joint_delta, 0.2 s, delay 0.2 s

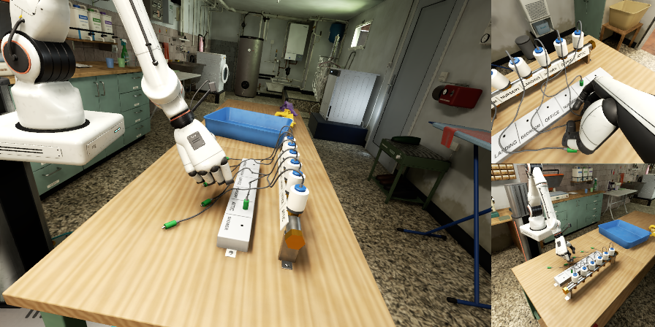R joints 15 16 139 -19 -11 88, 559 -64 84, 35 51 -79, 45 -83 -34, 16, tips 24 41 155, 24 93 157, 9 62 106, -14 57 93, -31 55 84. Torso joints 501. Base. Camera 538 -714 421, 12 90 -42, 99 -7 12

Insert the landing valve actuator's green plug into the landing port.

R561534504271305503499t500499500i500499500m500500500r500500500l500500499 B500500500
